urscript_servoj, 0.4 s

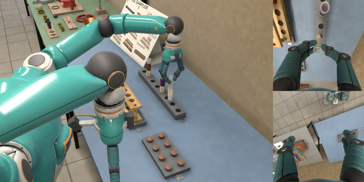R joints 38 147 11 107 -30 95 119, 328 -293 344, 0 0 -100, 0 100 0, 126, tips 0 -75 146, 12 74 147, -12 74 147. L joints 115 69 -75 77 -79 98 52, 585 286 165, 1 0 -100, 96 29 1, 12, tips 0 16 145, 12 -13 147, -12 -14 147. Torso joints 411. Base. Camera 336 -743 856, 8 81 -58, 99 -11 -1
servoj([0.6612, 2.5590, 0.1863, 1.8617, -0.5202, 1.6547, 2.0730]) # right
rq_move(0) # right
set_thumb([0.000, -0.075, 0.146]) # right
set_index([0.012, 0.074, 0.147]) # right
set_middle([-0.012, 0.074, 0.147]) # right
servoj([2.0000, 1.2027, -1.3094, 1.3440, -1.3786, 1.7054, 0.9041]) # left
rq_move(231) # left
set_thumb([0.000, 0.016, 0.145]) # left
set_index([0.012, -0.013, 0.147]) # left
set_middle([-0.012, -0.014, 0.147]) # left
set_torso([0.411])
set_base([0.000, 0.000, 0.0000])

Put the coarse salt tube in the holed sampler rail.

servoj([0.6634, 2.5591, 0.1863, 1.8607, -0.5199, 1.6564, 2.0731]) # right
servoj([2.0562, 1.4461, -1.2661, 1.6907, -1.2525, 1.7712, 1.0493]) # left
rq_move(255) # left
set_thumb([0.000, 0.004, 0.140]) # left
set_index([0.012, -0.002, 0.143]) # left
set_middle([-0.012, -0.003, 0.143]) # left
set_base([0.000, 0.000, 0.0002])
